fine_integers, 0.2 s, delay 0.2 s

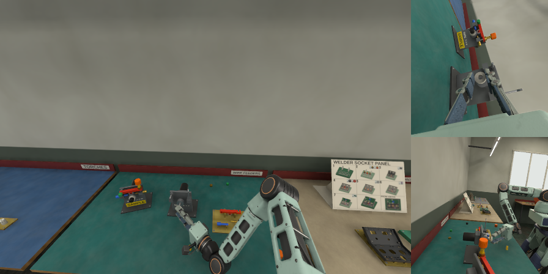R 439 375 109, 59 81 0, 0 0 100, 30. Base. Camera 10 153 769, 88 18 -44, 20 -98 0
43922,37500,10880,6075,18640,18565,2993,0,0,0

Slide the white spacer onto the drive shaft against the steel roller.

44915,37635,10960,5980,18576,18582,1941,0,11,0
